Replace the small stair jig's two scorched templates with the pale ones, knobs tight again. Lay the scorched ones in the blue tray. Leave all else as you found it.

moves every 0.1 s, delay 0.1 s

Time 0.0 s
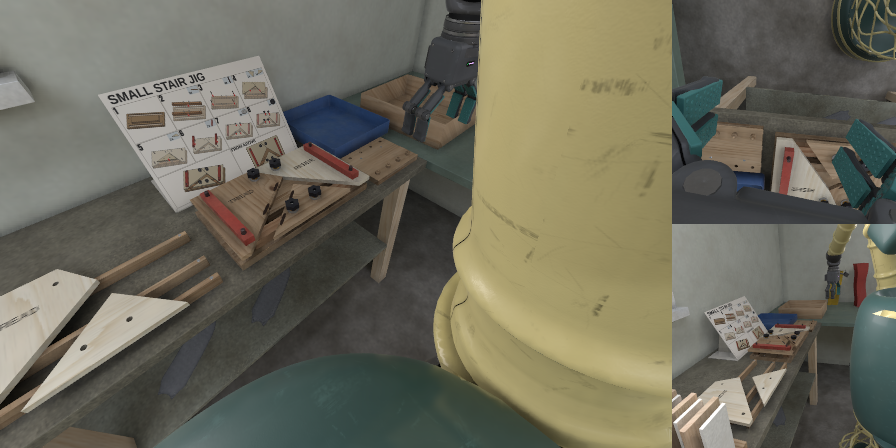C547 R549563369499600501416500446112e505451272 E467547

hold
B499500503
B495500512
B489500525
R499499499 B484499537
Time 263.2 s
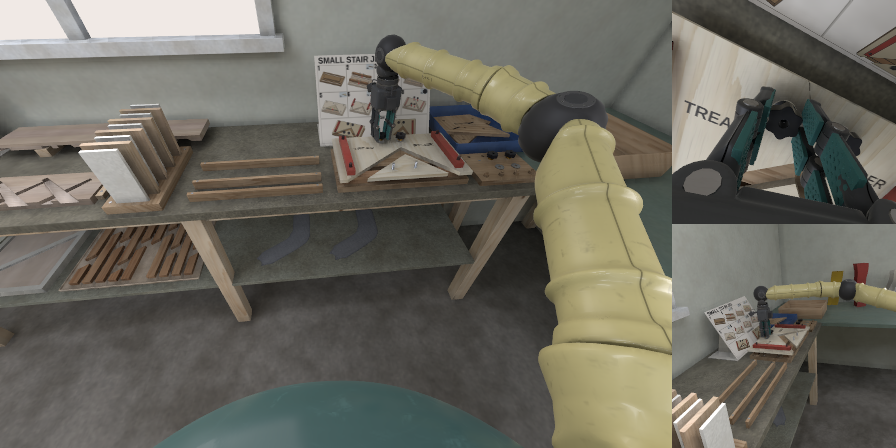C545 R539603461500600500599500516029e595551355 E498545

R499501500500551500500
R499501500501551500500
R499501500501551500500
R499501500500551500500
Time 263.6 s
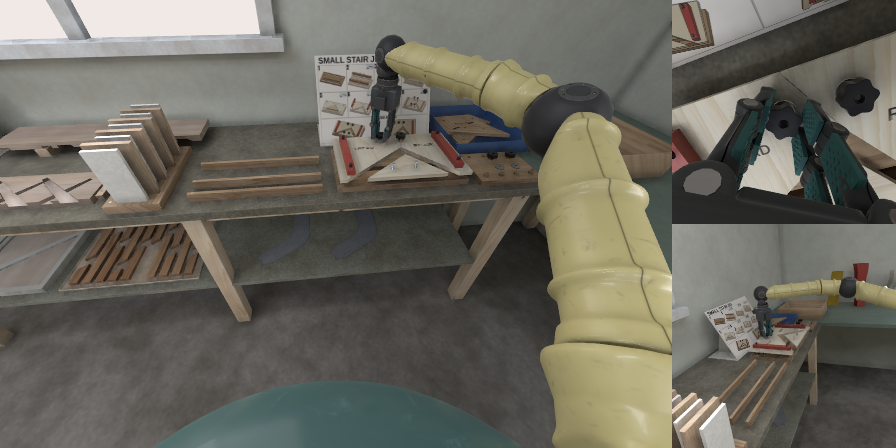C545 R539603461500600500582500443029e595548354 E498545

R499501500500551500500
R499501500501551500500
R499501500501551500500
R499501500501552500500
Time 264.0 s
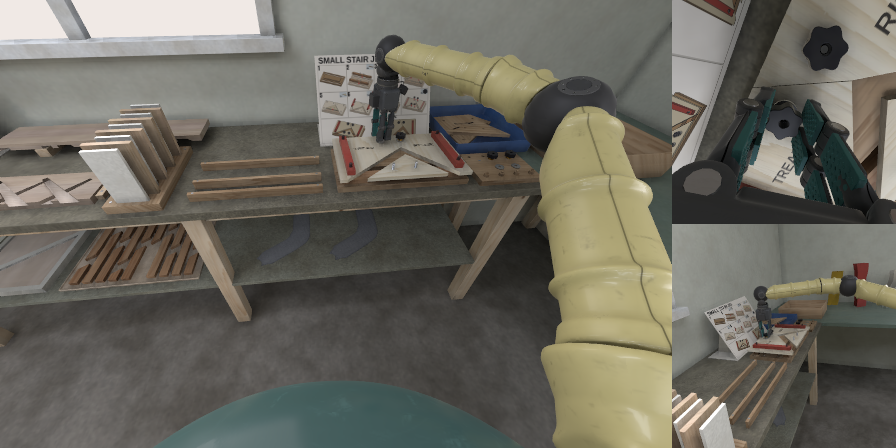C545 R539603461500600500519500402029e594546354 E498545

R499500500501552500500
R499500500501551500500
R499500500501536500500
R499500500501515500500
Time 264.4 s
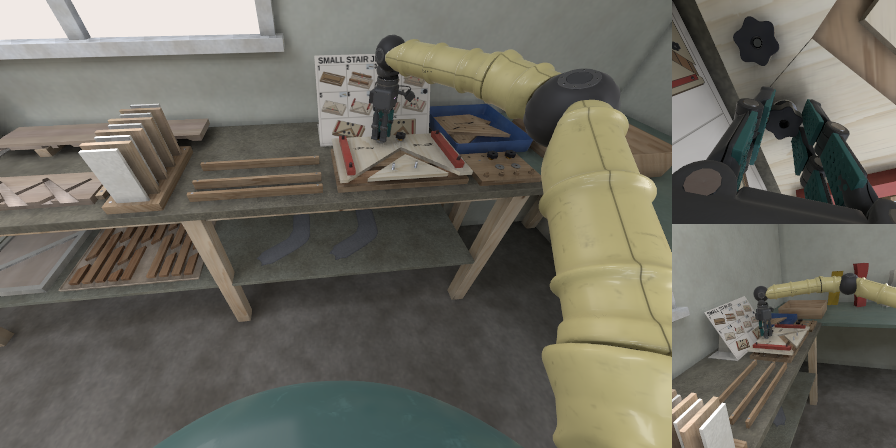C545 R539603460500600499447499415029e593543353 E498545

hold
hold
R500500500500500500500
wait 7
R499500500501500500515
R499500500501497499514
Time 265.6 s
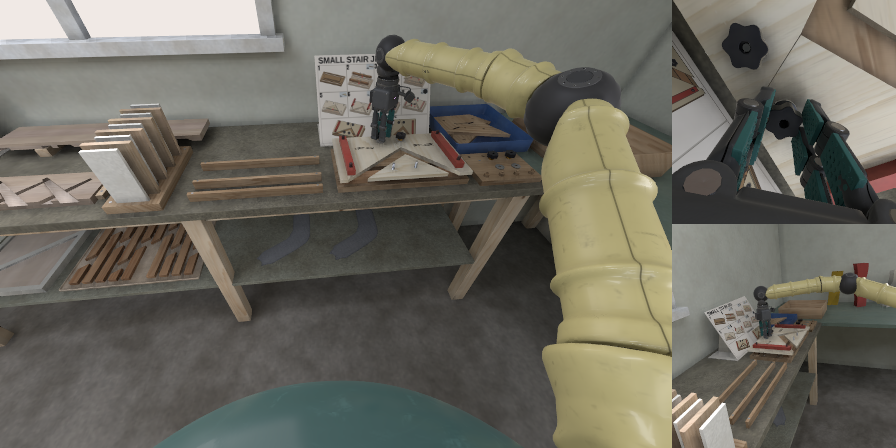C545 R539603460499600499442499419029e593542353 E498545

R499500500500479499500
R499500500500459500500
R500500500500451500500
R500500500500449500500
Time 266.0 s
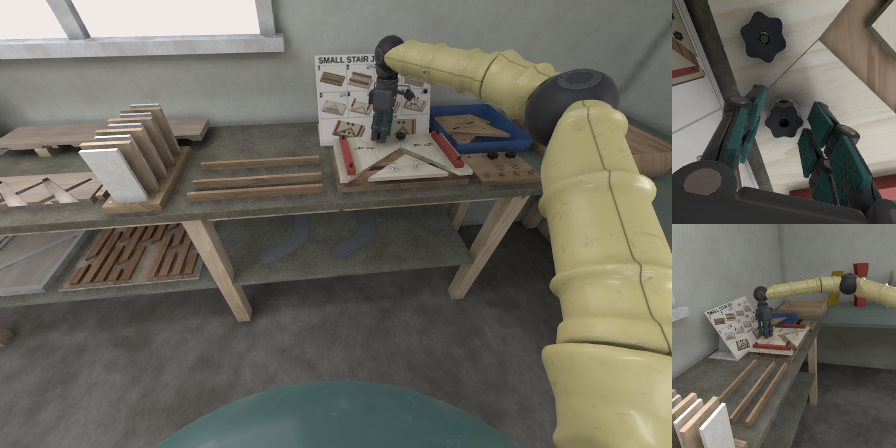C545 R539604460500600500470500405044e594543353 E498545

R499500500500449500500
R499500500500449500500
R500500500500449499500
R499500500499449499500
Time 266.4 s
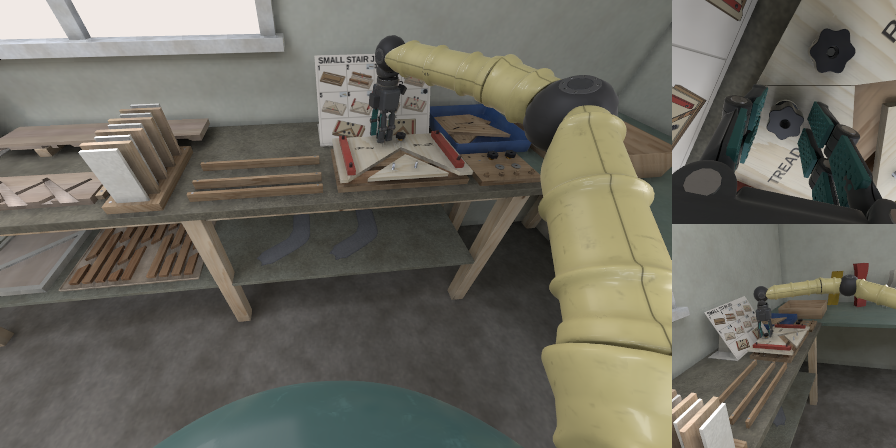C545 R539604461500600500544500410044e595545353 E498545

R499499499499449500500
R500500499500449500500
R500500500500449500500
R499500500499449500500
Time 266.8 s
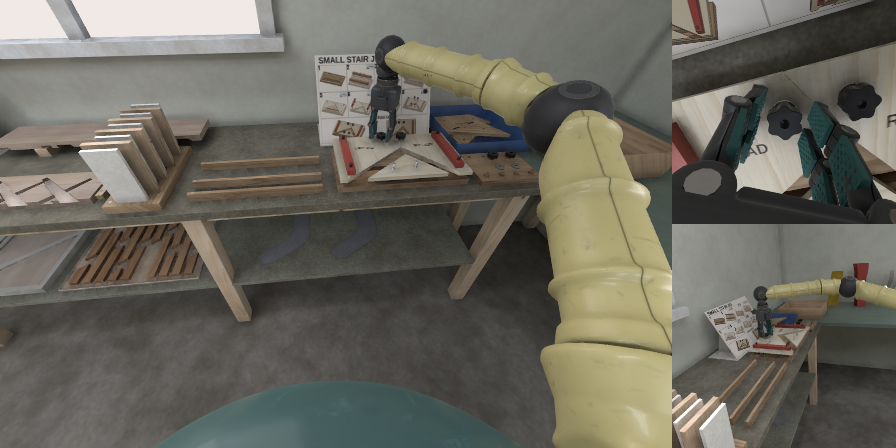C545 R539603460500600500594500466044e595547354 E498545

R499500500499449500500
R500499500500449500500e503508500
R500499500500449500500
R500501500500449500500
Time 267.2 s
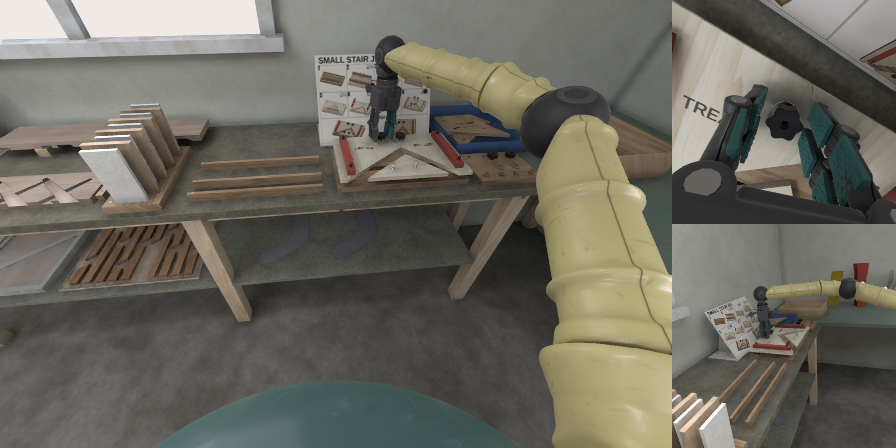C545 R539603461500600500591500541044e595550354 E498545

R500501500500449500500
R500500499500449500500
R500499499500449499500
R500499500500449499500
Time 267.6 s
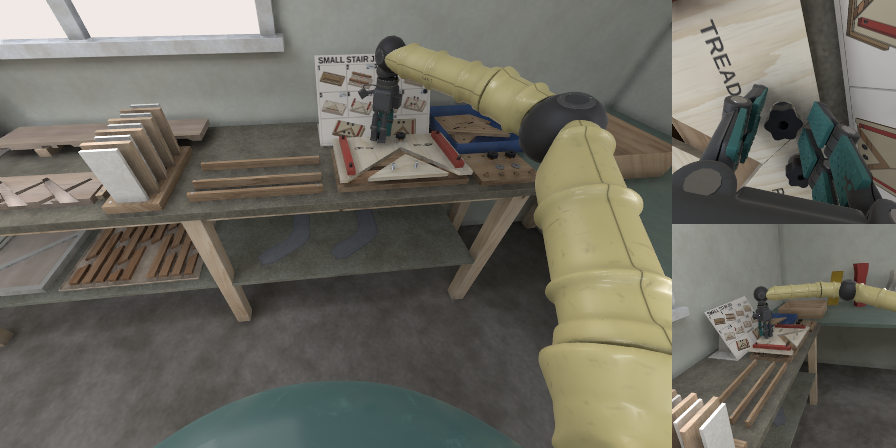C545 R539604461500600500536500593044e596552354 E498545

R499499500499449500500
R499500500499449500500
R500500500500449500500
R500500499500449500500
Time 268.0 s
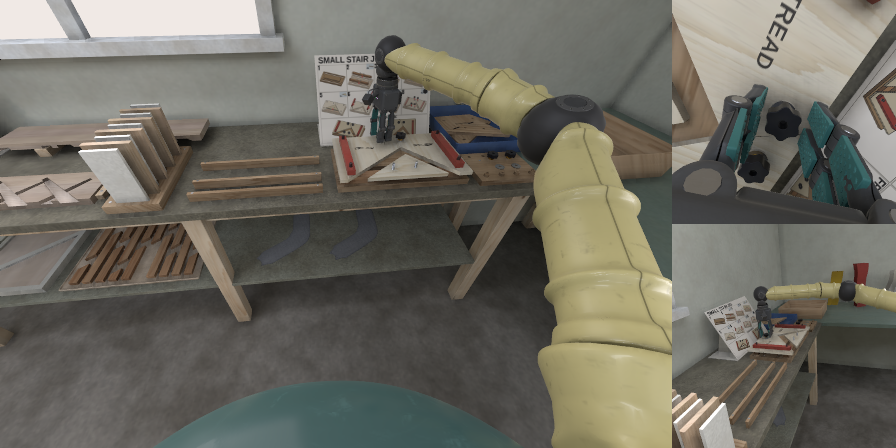C545 R539604461500600500461500592044e596553355 E498545

R500500499500449499500
R499500500500449499500
R499500500499449500476
R500499500499464500500e499505501
